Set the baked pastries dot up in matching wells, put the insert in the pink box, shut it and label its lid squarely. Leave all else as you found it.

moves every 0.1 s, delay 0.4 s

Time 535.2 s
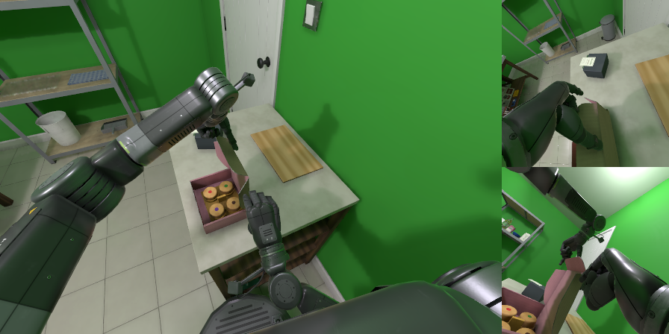C549 R497616323471532590490405530000t521544580i517548625m506544574r490540566l478538560e584628237 L480604369521598499566485427072t515513623i515394623m506456574r490460566l478461560e429573300 E485549

hold
hold
hold
hold
hold
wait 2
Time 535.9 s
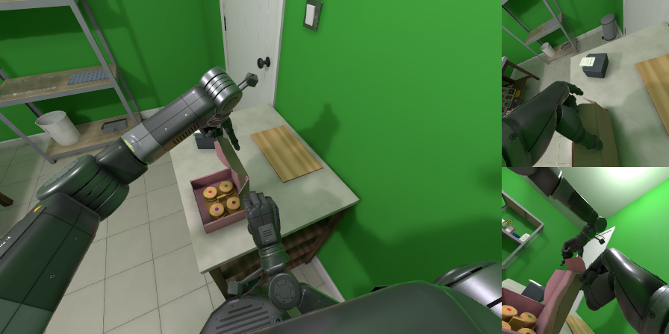C549 R497616323471531590490405530000t521544580i517548625m506544574r490540566l478538560e585628237 L480604370521598499566485427072t515513623i515394623m506456574r490460566l478461560e429573300 E485549

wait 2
R498499505499501500500 L502506500
R496499510 L504514499
R495499513 L506518495
R494499513500501500500 L506517491
R494499512 L506512488
R493499509 L504508486500501500500
R489502502 L494505486500502497500
R483505494 L483505488500504493500m500501500
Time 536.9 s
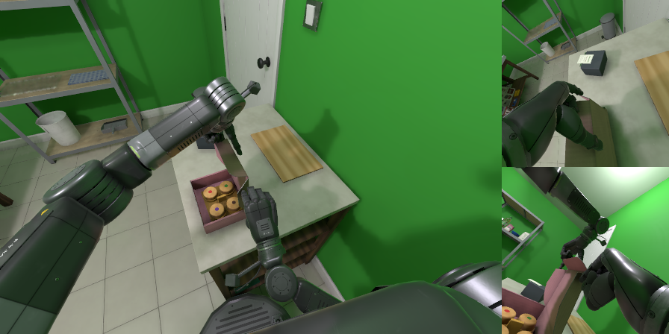C549 R496616328472532590491405531000t521544580i517548624m506544574r490540566l478538560e581630239 L482610368521598500566486427072t515513623i515394623m506456574r490460566l478461560e430576299 E485549

R477509490 L474508488499505490500i500503501e463514484
R474512489 L471510487499505489500e460515480
R474515489i500501500 L470514487500504489500i500504501e461517476
R476518490 L471516488500504489500
R479519491 L473519489500505489500i499504501
